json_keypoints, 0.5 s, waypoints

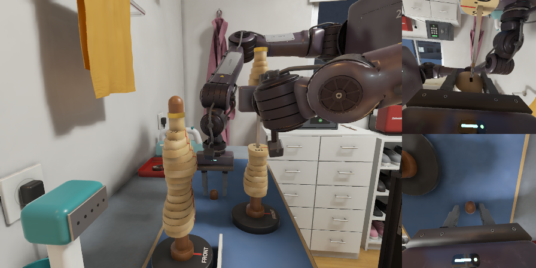R 543 -164 35, 0 0 -100, 93 -36 0, 46. L 470 -39 323, -35 -94 0, 94 -35 0, 55. Base. Camera 731 435 350, -23 -95 -21, -97 24 -2
{"right": {"points": [543.3, -164.3, 155.5, 512.4, -151.8, 35.6, 573.8, -175.9, 35.4]}, "left": {"points": [512.1, 73.8, 323.3, 505.1, -51.7, 323.0, 435.0, -25.4, 323.1]}, "base": [0.0, 0.0, 0.000]}

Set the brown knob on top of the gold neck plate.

{"right": {"points": [544.4, -165.2, 147.6, 513.8, -152.8, 27.6, 575.1, -177.0, 27.6]}, "left": {"points": [512.2, 74.0, 323.5, 500.7, -49.8, 323.3, 439.7, -27.0, 323.3]}, "base": [0.0, -0.1, 0.000]}
